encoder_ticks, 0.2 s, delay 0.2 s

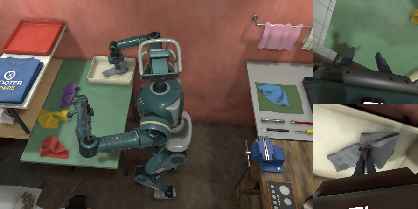R joints 66 83 -81 88 88 -76 69, 395 -529 833, 0 0 -100, -90 -44 0, 8. L joints 106 27 -101 100 103 -84 91, 442 77 973, 0 0 -100, 35 -94 0, 61. Torso joints 362. Base. Camera -42 918 2274, 6 -61 -79, -100 -8 -1
2799,2991,1131,3047,3045,1187,2832,8,3248,2358,896,3189,3217,1097,3087,61,362,0,0,2048

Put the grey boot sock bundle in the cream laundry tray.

2824,3015,1159,3079,3050,1133,2840,8,3248,2357,896,3189,3217,1097,3087,61,362,0,0,2048
